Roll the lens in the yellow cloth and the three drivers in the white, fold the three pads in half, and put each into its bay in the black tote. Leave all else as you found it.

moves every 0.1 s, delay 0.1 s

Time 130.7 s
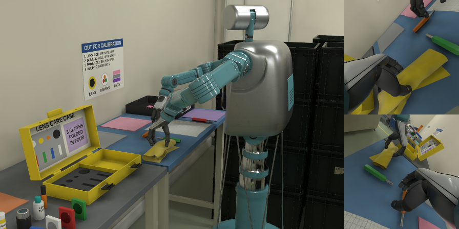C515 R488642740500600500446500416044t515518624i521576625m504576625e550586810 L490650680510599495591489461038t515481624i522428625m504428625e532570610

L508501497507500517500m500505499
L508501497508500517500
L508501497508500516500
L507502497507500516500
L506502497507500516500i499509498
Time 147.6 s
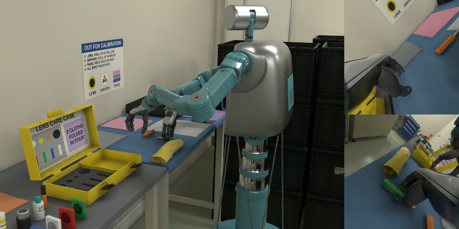C515 R499656719500600500459500409018t515531624i521564625m504564625e551594797 L462637692493600504588508453044t515483624i521424625m505423625e529591619

hold
hold
hold
R501495500 L499500501
R501490501500501500500 L498501502499500499500
R500486502e497491507 L497501503499499499500
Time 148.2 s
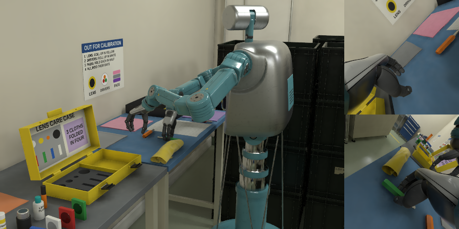C515 R499655719500600500459500409018t515531624i521564625m504564625e550594797 L462637692493600504588508453044t515483624i521424625m505423625e529591620

R500485503500502500500e497490508 L497500504
R501485503500503500500e498492508 L497500505m500501500
R502488504500503500500e500494508 L497501506500499499500m499500500
R502492506500504500500e501496509 L497501506t500496500i500502500m500501500
R503495507499505499500e502498510 L497501507500499500500t500500501i500499500m499500500
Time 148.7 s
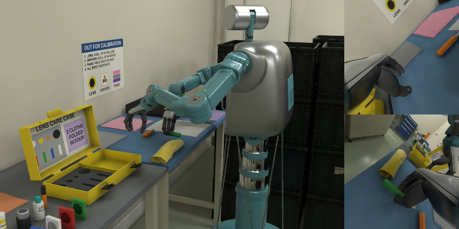C515 R500648721500600500455500411018t515531624i521564625m504564625e549590802 L460637695495600503589506454044t515483624i521424625m504424625e527594623

R505496509500507499500 L498501507499499500500i500501500m500501500
R506497512500510500500 L498501508499499499500t501500500
R507497515500512500500 L499501510500499499500t500500499
R508498518500514500500 L500501511500498500500t500499499i500499500
R510498520500515500500 L502502514500498499500i500501500
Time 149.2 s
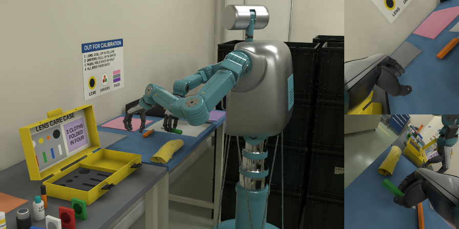C515 R503646726500600500442500419018t515531624i521564624m504564625e552590809 L459637699496600502589505456042t515481624i521425625m504424625e525597627

R511498521500516500500 L503502519t500501500i500499500
R510497523500518500500 L504503523499499499500t500497500i500502500m500501500
R510498523500519499500 L506503527499498499500t500499500i500501500
R511499523500519499500 L507504530t500497500i500502500
R511499523500518500500 L508504531500498500500t500500501m500501500
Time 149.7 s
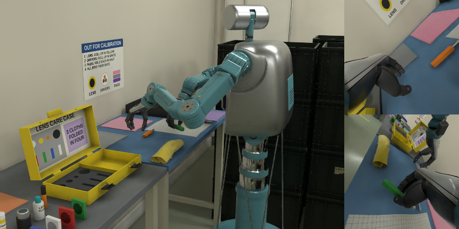C515 R508645738500600499419500441018t515531624i521563624m504564625e559594819 L461639710498600501591503458039t515480624i521426625m504425625e522603637

R510499522501518500500 L509504532500498499500t500497500i500502500
R510500521501517500500e510505511 L509505533499498499500t500501500i500500501m500500501
R510500520500516500500e509504510 L509506532
R510500520500516499500 L509505532500498499500i500499500
R509501519500516499500 L509504529m500501499
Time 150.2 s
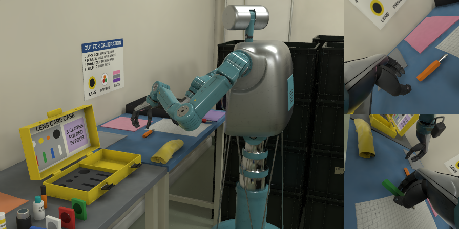C515 R514644750500600499405499470018t515531624i521563624m504564625e565598826 L466642727499600500592501461038t515479624i521426626m504426626e519610652

R509503519501516500500 L509506526
R510505519501516500500 L507506523500499500500
R510505520500517500500 L506506519
R510506520500517500500 L504506514i500501500
R510507519500517499500 L503507509e499500507
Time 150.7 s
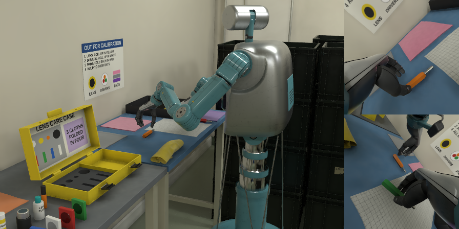C515 R519646761500600499400500501018t515531624i521563624m504563625e572602829 L470644740500600500593500464039t515480624i521426625m504427625e518614665

R509507519501516499500 L502507505500500500500
R509507517501515500500 L501509502
R508507515500513500500e508504503 L501510501
R506506513500511500500 L501510502
R505505510501509500500 L501508502
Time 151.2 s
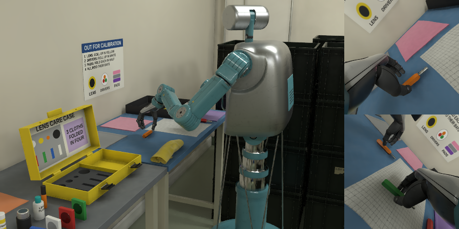C515 R524650770500600499404500529018t515531624i521563624m504563625e578606831 L471649743500600500593500464038t515480624i521427625m504427625e519615666

R504504507501507500500 L501506501
R502501504 L500504500
R500500502
L500500500
R500500500
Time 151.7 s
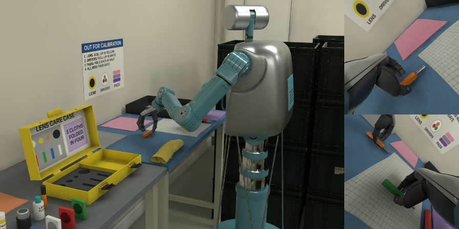C515 R525651774500600500408500539018t515531624i521563624m504563625e579607831 L471652744500600500593500464038t515480624i521427625m504427625e520616667

L500500500
R500503500 L500503500
R500506500 L500506500m500499500
R500508500 L500507500t500496500i500503500m500501500
R500508500 L500508500t500499500i500501500
R501506500 L501507500500499499500t500497500i500502500m500501500
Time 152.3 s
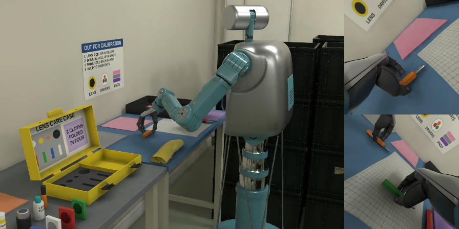C515 R525654774500600500408500539018t515531624i521563624m504563625e580608831 L471654744500600500593500464038t515480624i521428625m504426625e520616667

R500504500 L501505500t500501500i500499500
R500502500 L500502500500500500500
Lt500501500
hold
Lt500498500i500503500m500502500
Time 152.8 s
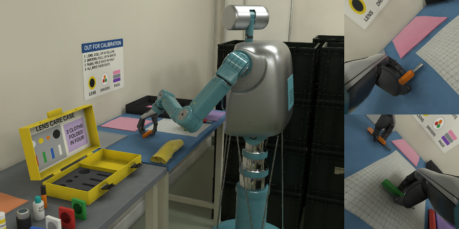C515 R525656774500600500408500539018t515531624i521563624m504563625e581609830 L472656744501600500593499464036t515479624i521428625m504427625e521617667

Lt500492500i500509500m500508500
Lt500489500i500512500m500511500
Lt500489500i500505500m500511500
Lt500497500i500500499m500504500
Lt500498499i500504499m500500499
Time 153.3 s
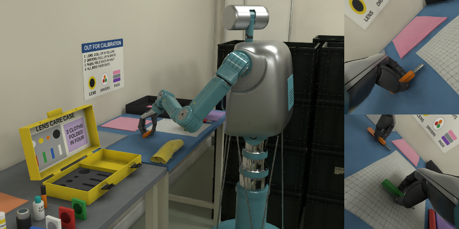C515 R526656774500600500408500539018t515531624i521563624m504563625e581609830 L471656744500600500593500464020t515471625i521436626m504436626e521617667

Lt501492497i500509498m500502498
Lt501486495i500512497m500504498
Rt501511497i500494499m500497500 Lt501485496
Rt500504499i500498500m500499500 Lt501484496i499511497m500505499
Rt500499500i500501500m500501500
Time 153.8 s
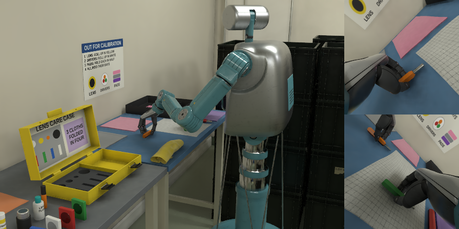C515 R525656774500600500408500539018t515531624i521564625m504564625e581609830 L472656744501600500593499464018t515471624i522438625m504437625e521617667

Rt500498500
Rt500498500i500502500m500502500
Rt500498500i500502500m500503500
Rt500495500i500505500m500505500
Rt500495500i500505500m500505500
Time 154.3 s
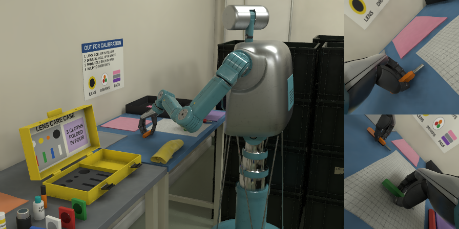C515 R525655774500600500408500539024t515528624i521566625m504567625e581609830 L472656744501600500593499464018t515471624i521438626m504437625e521617667

hold
Rt500498500
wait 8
R500496500t500499500m500501500 L500496500
R500491500499499500500i500501500 L500492500
R500487501 L500488501
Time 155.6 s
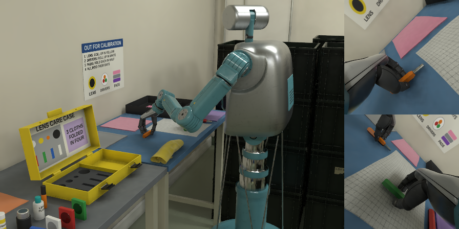C515 R526655774500600500408500539033t515523624i521571625m504571625e581609830 L472655744501600500593499464018t515471624i521438626m504437625e521617667

R500485501500498500500t500499500 L501487501
R500486501501497500500e495491505 L502487501
R501488501500497500500m500501500 L501488501
R502490504500496500500 L502490502
R503492507500494500500 L504491503
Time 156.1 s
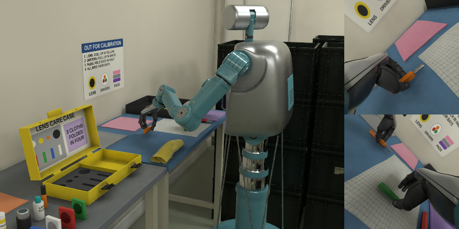C515 R526648774500600500406500535035t515522624i521572625m504572625e579605833 L472649744501600500593499464018t515471624i521438626m504437625e519615667

R506494513500492500500 L505493504
R508495518500490500500t501499500i500501500 L506494505
R510495523500487500500 L508495506
R512496526500485499500 L510496507
R514496529500483500500 L511498508
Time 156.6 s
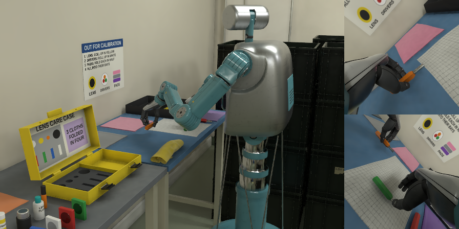C515 R529644782500600500402500519037t515521624i521573625m504573625e587599843 L475645746500600500593500464018t515471624i521438626m504437625e519615669

R514496531499482500500 L512500508
R514497531499482500500 L513500510
R514497529500481500500 L515501512
R513498525500481500500 L517501514
R511499522500482499500 L519502515
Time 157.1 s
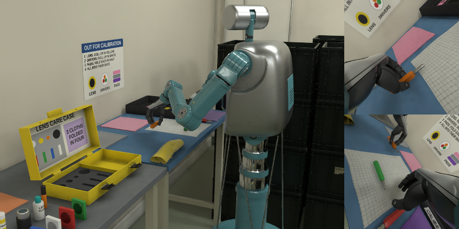C515 R537642798500600500401500485037t515521624i521573625m504573625e608584857 L482645751500600500593500464018t515471624i521438626m504437625e521617674

R508499517500483499500 L520502516500501500500e504503513
R507499514500483500500 L522502518e504503514
R507501512499483500500 L523502519e506503516
R506502511499483500500 L524503521
R506502509500482501500 L524503520500501500500
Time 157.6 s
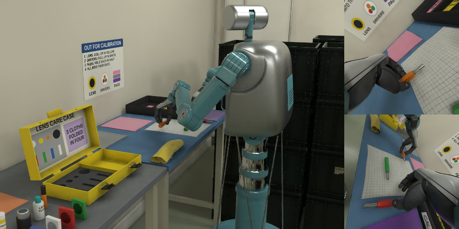C515 R541642806501600500411500454037t515521624i521573625m504573625e618575860 L492646760501600500593499463018t515471624i521438626m504437625e524619681

R506503508500482500500 L523503520
R506503507500481500500 L523503519
R506504507500481500500e495495501 L523503519
R506505507500482500500 L521503518500501500500
R504504506500483500500 L519503517
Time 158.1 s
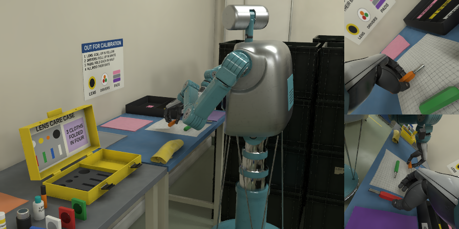C515 R544644809500600500432500427037t515521624i521573625m504573625e618572861 L505648770501600500593499463018t515471624i521438626m504437625e529621691

R503504504500485499500 L516503514500501500500
R503503503500487499500 L514503513
R502503503499489500500 L511503511
R501503502499492500500 L509502509
R501502501500496500500 L505501505
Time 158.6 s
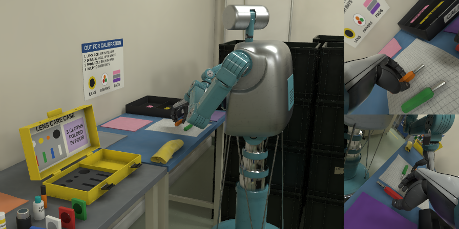C515 R545645811500600500454500411037t515521624i521573625m504573625e615572861 L513650777501600500592500461018t515471624i521438626m504437625e533622697

Lt503485495m501505497
hold
hold
R499503497 L500502500
R498506495i500501500 L501505500t501484495m500503499
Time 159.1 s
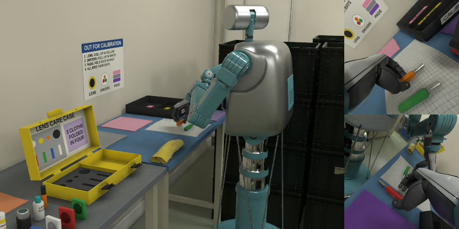C515 R545646812500600500457500410037t515521624i521573625m504573625e615573860 L514650779501600500592499461018t516471624i521438626m504438624e534622698

R497508494i500500501 L501507500
R497509494i500499500 L500507500e498500498
R498510494t500503500i500498500m500499500 L500507500
R499509495t500500501i500499500 L500507500
R499508498 L501506500
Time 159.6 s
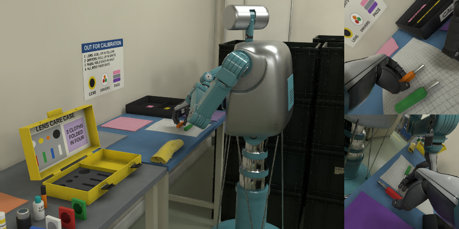C515 R544650808500600499457500410036t515521624i521572625m504573625e611575860 L514654779501600500592500461018t516471624i521438626m504437624e534622697

R499507499 L501503500
R500507499 L500501500t501486496i500510497
R500507500 Lt501489497i500507498m500503499
R500506500 Lt500496499i500502499m500501500
R500505500 L500500500t500501500i499500500m500499500
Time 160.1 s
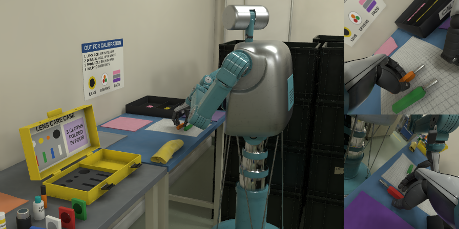C515 R544654808500600500457500410036t515521625i521572626m504572625e610577859 L515655779501600500592500461018t516471624i521438626m504437625e535623697

R500504500 Lt500501500i499499500m500499500
R500503500t500502499i500499500
Rt500506499i500497500m500499500 L500498500m500499500
Rt500503500m500498500 L500495500t500502500i500498500m500498500
Rt500501500m500499500 L500492500t500508500i500489499m500492500
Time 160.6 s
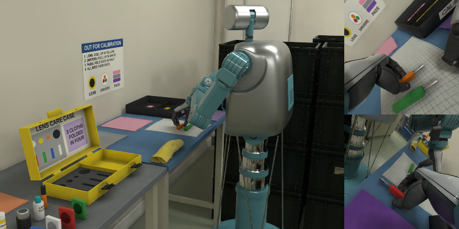C515 R544656808500600500457500410034t515523624i521571626m504572625e610578859 L515655779501600500592499461021t516472624i521437626m504436625e534623697

Rt500505499i500495499m500498500 L500490499t500502500i501495500m500497500
Rt500504500i500495500m500496500 L500491499t500506500i500493500m500494500
Ri500495500m500495500 L501492499t500502500i500498500
Rt500502500i500496500m500495500 L501494499t500508500i500493500m500491500
Rt500499500i500495500m500495500 L502496498t500502500i500498500m500498500
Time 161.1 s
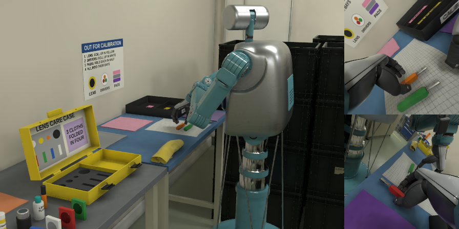C515 R544656808500600500457500410023t516528624i521565625m504567625e610578859 L515651778501600500592500461035t515479624i521428626m504429625e534622698

Ri501500500m500495500 L503497497t500506500i500494500m500494500
Ri500501500m500498500 L504497497t500502500i500498500m500498500
Rt500507499i500496499 L505498497t500507500i500493500m500493500
Rt501513497i499491498m500498499 L505499496t500502500i500498500m500498500
R500498500t501517496i500489497m500496498 L504499496t500506500i500494500m500494500
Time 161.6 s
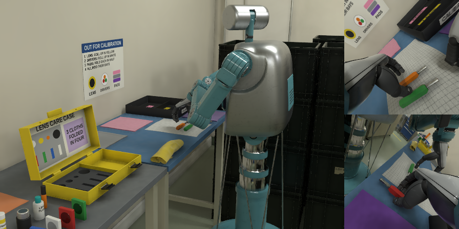C515 R544656808500600500457500410022t515527624i521564626m504563626e610578859 L517649777501600500592500461048t515485624i521422626m504421625e534623697

R500496500 L503499497t500502500i500498500m500498500
R500493500t501516496i500489497m500494498 L503500498t500507500i500493500m500493500
R500490500i499489496 L503501498t500502500i500498500m500498500
R500489500 L503502498t500507500i500494500m500494500
R500489500 L502503498t500503500i500498500m500498500
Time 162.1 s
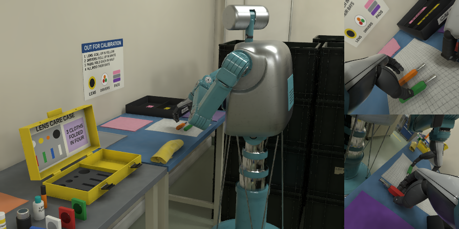C515 R544653808500600500457500410018t515529624i522562626m504563625e610577859 L518649775501600500592500461062t515492624i521414626m504414625e535623696

R500491500 Lt500508500i500493500m500493500
R500493500i500491497m501496498 L501502499t500507500i500493500m500493500
R500496500t502517494
hold
hold
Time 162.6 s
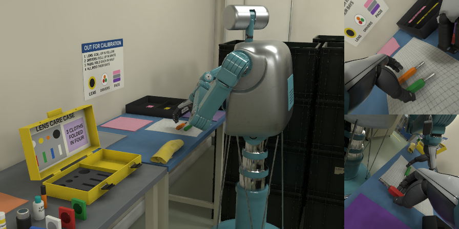C515 R544649808500600500457500410018t515529625i522561625m504562625e611575860 L519650774501600500592500461080t515501624i521406626m504406625e535624695

hold
L500502500
L500505500
L500508499
L501509499i500499499
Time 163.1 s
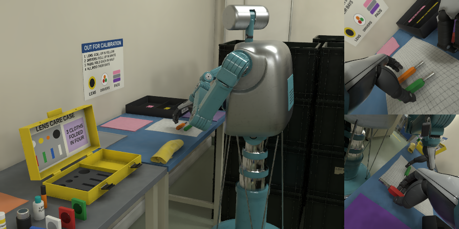C515 R544649808500600500457500410018t515529624i522561625m505562625e611575860 L519651775501600500592500461081t515502624i521405626m504405625e536624695

L501509499i500500499
L500508500t500499500i500501500m500501500
L500506500
L500504500
hold
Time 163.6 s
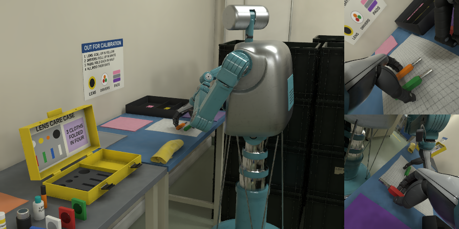C515 R544649808500600500457500410018t515529624i522561625m505562625e611575860 L519655774501600500592499461080t515501624i521406625m504406625e537625693

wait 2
Lt500495500i500502500m500502500
Lt500498500m500503500
Lt500498500i500501500m500501500
Lt500493500i500505500m500504500
Rt503517495 Lt500499500i500500499m500501500
Lt500495500i500503500m500503500
Lt500499500i500502500m500502500
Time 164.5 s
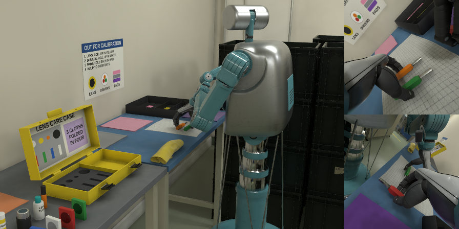C515 R544649808500600500457500410018t516529624i522561625m505562625e611575860 L519655774501600500592500461070t515495624i521410625m504410625e537625693

Lt500497500i500504500m500501500
Lt500492500i500507500m500503500
Lt500490500i500507500m500504500
Lt501485499i500510500m500506500
Lt501486498i500510499m500507499
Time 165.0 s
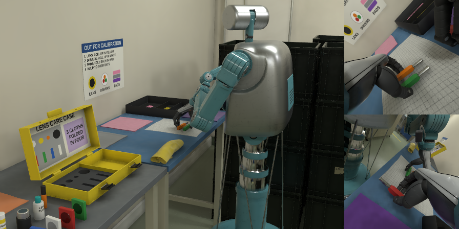C515 R544649808500600500457500410018t516529624i522561625m505562625e611575860 L519655774501600500592500461055t515486625i521417625m504414625e537625693

Lt500505500i500498500m500502500
Lt499510500
Lt499512501i500494501m500499501
Lt500505500i500498500
Lt500501500
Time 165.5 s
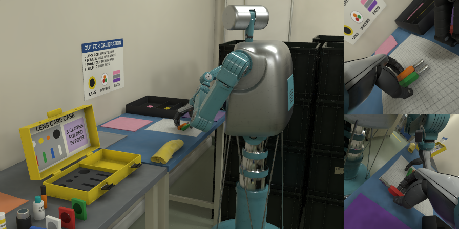C515 R544649808500600500457500410018t516529624i522561625m505562625e611575860 L519655774501600500592500461058t515490624i521417626m504417625e537625693

Lt500496500i500502500m500503500
Lm500501500
Lt500492500i500505500m500503500
Lt500499500i500501500m500501500
Lt500495500i500504500m500503500
Lt500499500
